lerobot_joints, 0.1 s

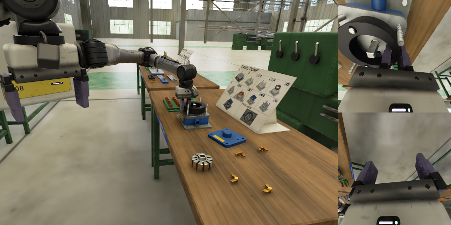R joints 105 26 -88 94 -76 97 -110, 519 -78 1131, 0 0 -100, 0 -100 0, 94. L joints 105 112 -114 118 79 -84 -28, 259 584 909, 0 2 -100, -57 -82 -2, 18. Torso joints 304. Camera 911 -175 1256, -66 66 -36, 70 72 2
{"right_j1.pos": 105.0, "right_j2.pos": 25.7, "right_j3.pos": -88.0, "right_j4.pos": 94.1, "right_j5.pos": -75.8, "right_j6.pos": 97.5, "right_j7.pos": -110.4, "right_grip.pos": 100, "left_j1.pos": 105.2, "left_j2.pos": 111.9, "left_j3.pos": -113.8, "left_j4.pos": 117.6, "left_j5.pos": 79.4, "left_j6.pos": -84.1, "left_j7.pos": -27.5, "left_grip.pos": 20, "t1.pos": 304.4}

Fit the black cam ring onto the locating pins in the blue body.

{"right_j1.pos": 105.0, "right_j2.pos": 25.5, "right_j3.pos": -88.0, "right_j4.pos": 94.0, "right_j5.pos": -75.8, "right_j6.pos": 97.4, "right_j7.pos": -110.4, "right_grip.pos": 100, "left_j1.pos": 105.0, "left_j2.pos": 111.8, "left_j3.pos": -114.1, "left_j4.pos": 117.7, "left_j5.pos": 78.3, "left_j6.pos": -83.1, "left_j7.pos": -27.1, "left_grip.pos": 0, "t1.pos": 304.8}
